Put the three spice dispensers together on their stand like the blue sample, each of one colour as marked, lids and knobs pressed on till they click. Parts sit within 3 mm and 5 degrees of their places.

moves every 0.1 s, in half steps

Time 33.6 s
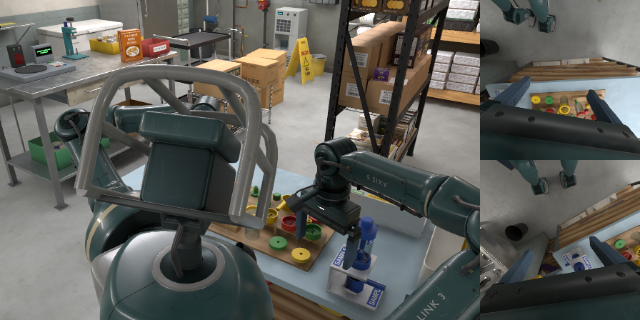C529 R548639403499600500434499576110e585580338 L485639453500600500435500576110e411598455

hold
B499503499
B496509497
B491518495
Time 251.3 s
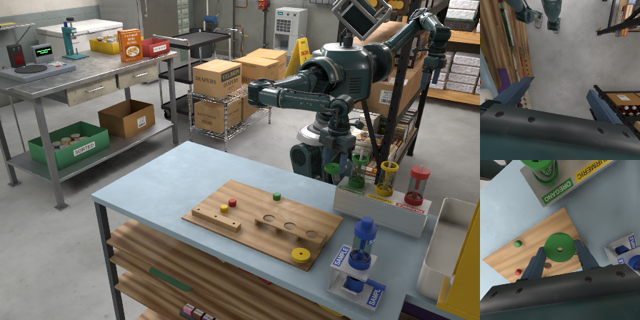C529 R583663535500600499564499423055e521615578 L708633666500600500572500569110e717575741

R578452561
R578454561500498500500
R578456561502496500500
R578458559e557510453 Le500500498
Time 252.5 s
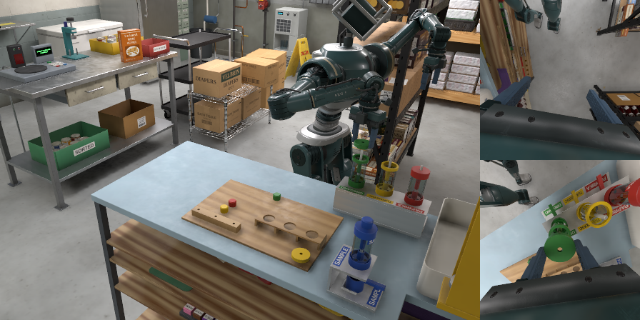C529 R610652556501600499567499426055e539620563 L708633666500600500572500569110e717575741

R506514502502500502500
R504516502
R502516500
R500522500
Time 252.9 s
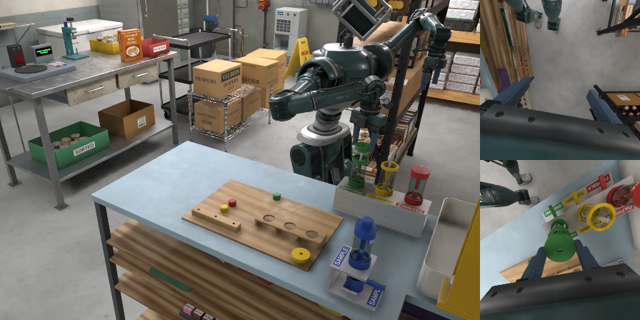C529 R611656557500600500567500426055e540621563 L708633666500600500572500569110e717575741

R498526502
R500528500
R500528500
R500524500
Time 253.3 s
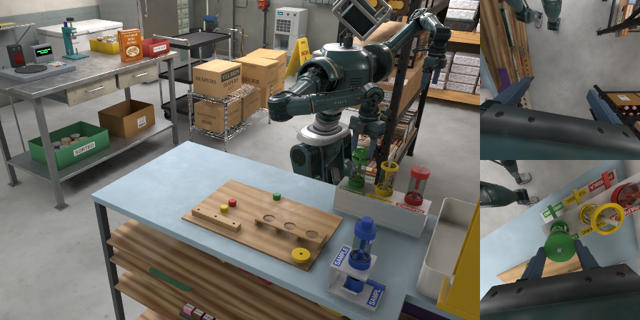C529 R611662557500600500567500426055e539622564 L708633666500600500572500569110e717575741

R500520502
R502512502
hold
hold
hold
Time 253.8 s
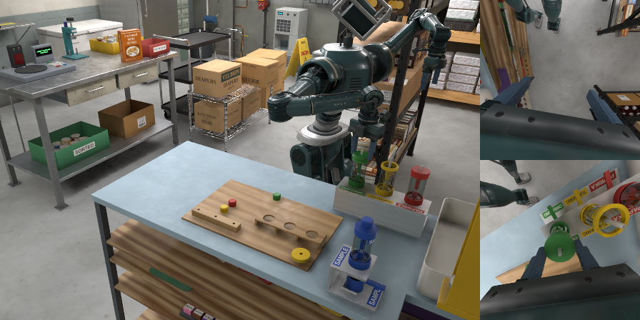C529 R611664557500600500567500426055e538622564 L708633666500600500572500569110e717575741

R500508500
R500516500
R500522500
R500528500
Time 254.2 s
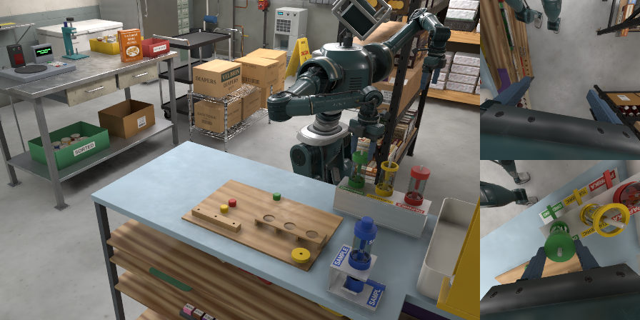C529 R611664557500600499567499426055e538622564 L708633667500600500572500569110e717575741

R500528500
R500526500
R500516500
R500506500
R500504500
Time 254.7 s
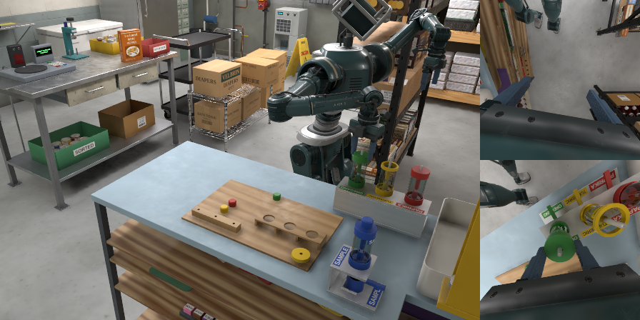C529 R611664557500600500567500426055e538622564 L708633666500600500572500569110e718575741

hold
hold
hold
R500504500502500500514
hold
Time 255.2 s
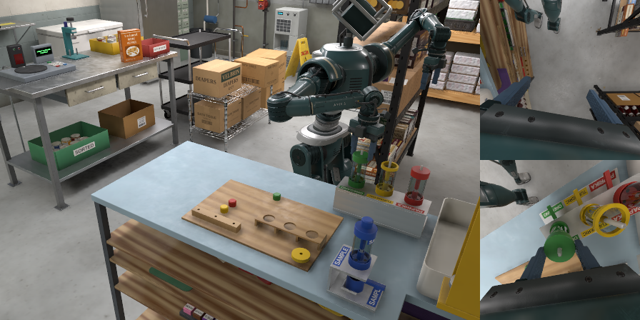C529 R611665557500600500567500426062e538622564 L708633666500600500572500569110e717575741

hold
hold
R500494500
R496470494
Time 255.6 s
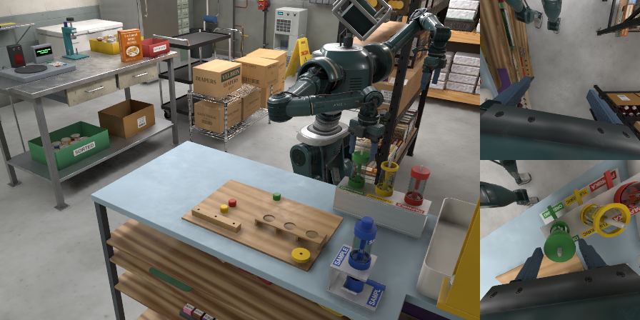C529 R611664557500600501567501426069e538622564 L708633666500600500572500569110e717575741

R487448485498498502500
R467462458498492502500
R448492433496488502500
R437518422496488504500
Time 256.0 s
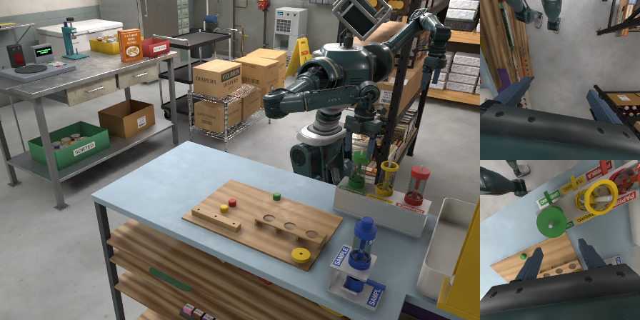C529 R603658546499600498571500430069e535620566 L708633666500600500572500569110e717575741

R435530422496486504500
R437536424496486504500
R439538423496488504500
R439540423496488502500
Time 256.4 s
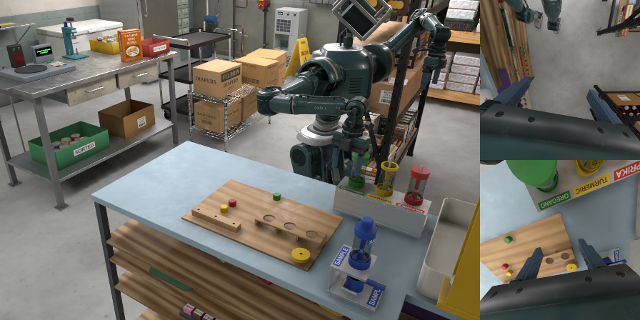C529 R589666529496600496578501437069e529619571 L708633666500600500572500569110e717575741

R439542423494486502500
R439544425494486502500
R442546427494488502500
R444548427494488502500
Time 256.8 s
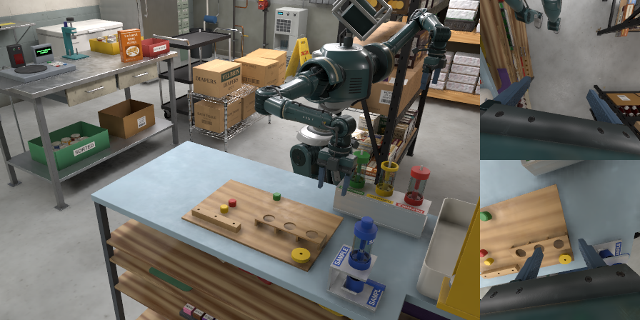C529 R576675513495600492583500445069e527619572 L708633666500600500572500569110e717575741

R446550427496488504500
R446552429496488504500
R446552429494488502500
R446552427494488500500
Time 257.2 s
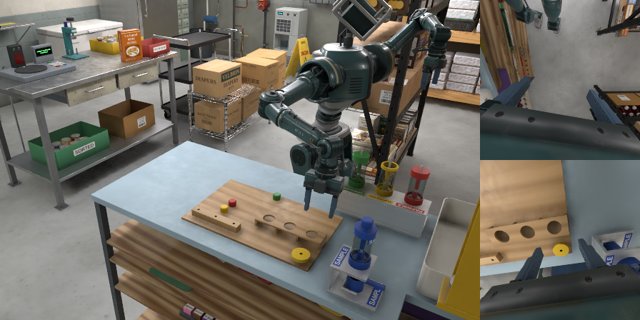C529 R563686498493599488588500452069e531622569 L708633666500600500572500569110e717575741

R446554427494488500500e531520478
R448556431496488502500e542522471
R454556435496488502500
R469556454496492500500
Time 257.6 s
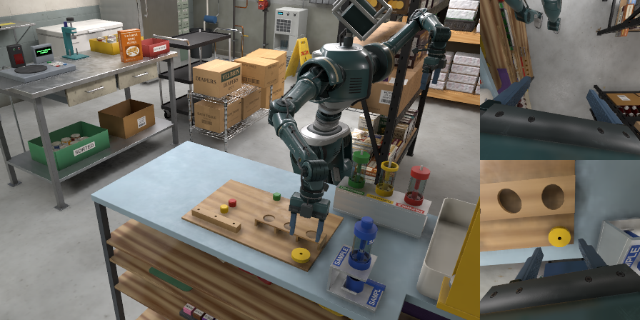C529 R552698483493599485592500460069e539628564 L708633666500600500572500569110e718575741

R484552473496496500500
R495532488
hold
R502500500
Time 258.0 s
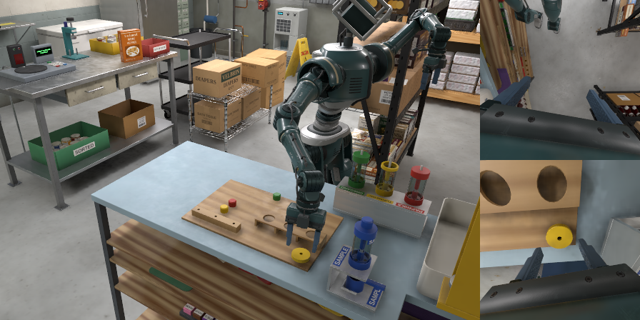C529 R551704481493598484592500461069e544631562 L708633666500600500572500569110e717575741

hold
R502504500
R502518500
R502534502500498498500
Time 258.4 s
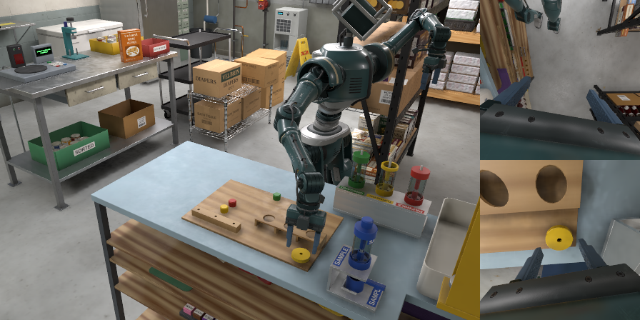C529 R551706481493598484592500461069e545632562 L708633666500600500572500569110e717575741

R502534502
R500526500500500500500
R502518500
R502512500
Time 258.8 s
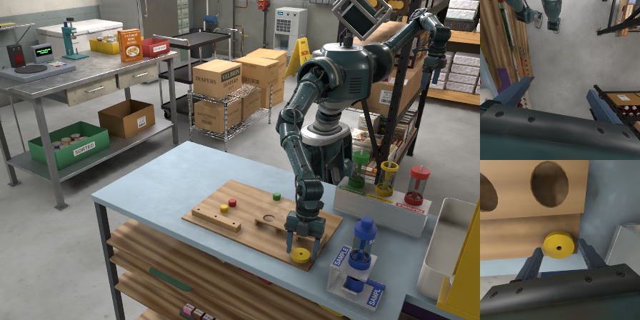C529 R551712481494598484592499462069e547635561 L708633666500600500572500569110e717575741

R498506500
hold
R500500500
R500500500500500500460
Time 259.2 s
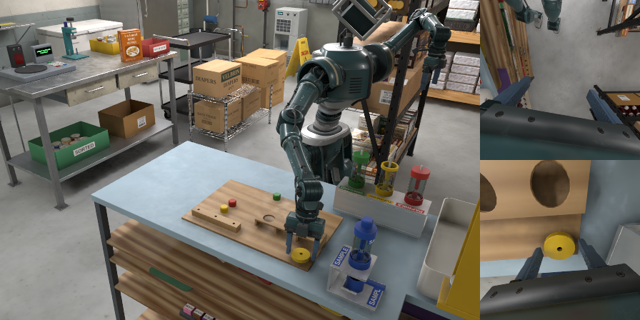C529 R551712481494598484592499461069e547635561 L708633666500600500572500569110e717575741

R500500500500500500460
R500500500500500500460
R500500500500500500460
R502494500500500500490
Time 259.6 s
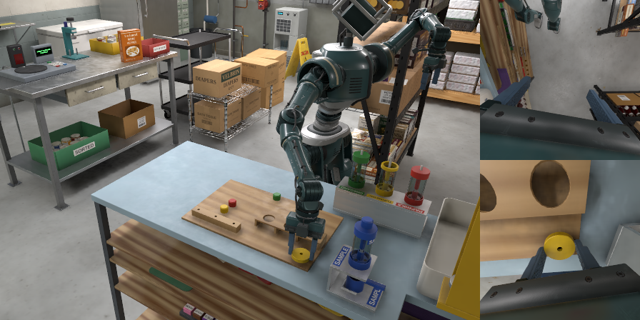C529 R551712481494598484592499461056e547635561 L708633666500600500572500569110e717575741

R508466506500498500490
R519436515500494500490
R538422530500486500500
R557422543500478500500
